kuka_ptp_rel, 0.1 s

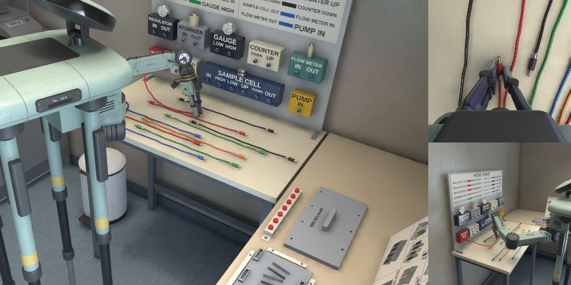R joints -69 89 79 101 -100 -87 31, 735 102 23, 13 -26 -96, -90 -44 0, 12. Torso joints 616. Base. Camera -470 -1130 984, 62 57 -54, 71 -70 8

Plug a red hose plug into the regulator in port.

PTP_REL {A1 0.04, A2 0.24, A3 -0.33, A4 -0.10, A5 -0.27, A6 -0.27, A7 -0.03}
GRIP(0.0)
